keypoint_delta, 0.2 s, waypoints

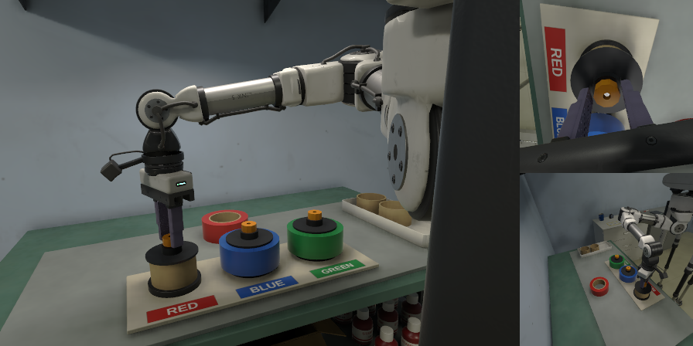R -169 227 553, 0 100 0, -67 -1 74, 36. Base. Camera 1140, -1 21 98, 100 4 0

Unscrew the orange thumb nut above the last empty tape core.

R500500500475500526524500474 B500500500
